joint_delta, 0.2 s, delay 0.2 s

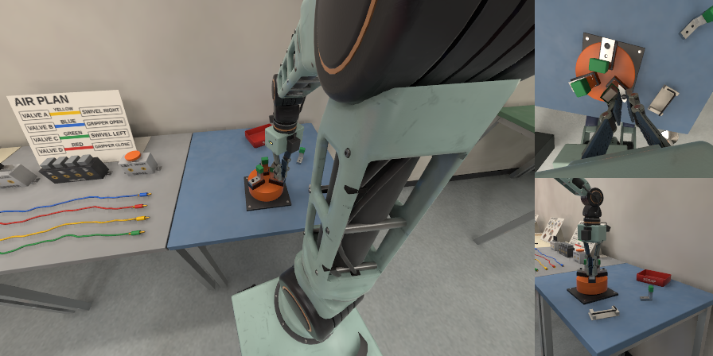R joints -14 3 -27 121 1 57 -31, 384 -79 944, 0 0 -100, 30 -95 0, 12. Torso joints 255. Base. Camera -5 109 1390, 64 -22 -74, -33 -94 0

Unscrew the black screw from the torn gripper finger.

R527498526502499498010489
